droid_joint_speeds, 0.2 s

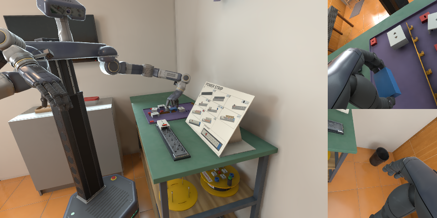R joints 85 81 -43 134 94 -100 35, 322 -260 313, 0 0 -100, 98 17 0, 96, tips 15 -12 123, 21 106 124, 4 106 125, -13 107 122, -28 104 102. L joints 71 78 -98 51 110 -104 -139, 374 477 63, 0 0 -100, 50 86 0, 50, tips 15 -15 124, 24 -79 125, 6 -79 125, -10 -41 57, -21 -40 52. Torso joints 560. Base. Camera 911 -516 454, -50 80 -33, 86 51 -6

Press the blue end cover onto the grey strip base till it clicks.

[0.00, 0.00, 0.00, 0.00, 0.00, 0.00, -0.01, 0.00, 0.000, 0.000, 0.000, 0.000, 0.000, 0.000, 0.000, 0.000, 0.000, 0.000, 0.000, 0.000, 0.000, 0.000, 0.000, 0.05, 0.02, 0.12, 0.17, 0.11, 0.07, 0.46, 0.64, 0.000, 0.000, 0.000, 0.000, 0.000, 0.000, 0.000, 0.000, 0.000, -0.001, -0.003, -0.005, 0.000, 0.000, 0.000, 0.000, 0.000, 0.000, 0.00]
